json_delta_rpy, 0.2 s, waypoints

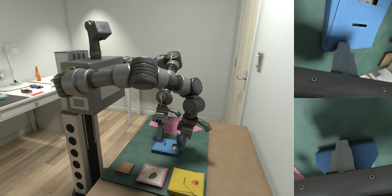R 580 -134 42, -18 0 -98, 1 -100 0, 0. L 454 -104 42, 0 -49 -87, 0 -87 49, 0. Base. Camera 673 -869 521, -33 89 -32, 94 34 -1

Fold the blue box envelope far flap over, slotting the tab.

{"right": {"position": {"x": -11.0, "y": -0.6, "z": 8.7}, "rotation": {"roll": 0.3, "pitch": -4.7, "yaw": 0.1}}, "left": {"position": {"x": 1.2, "y": 0.7, "z": -5.6}, "rotation": {"roll": 0.5, "pitch": 0.0, "yaw": 0.2}}, "base": {"forward": -0.1, "left": 0.0, "turn_left": 0.0}}
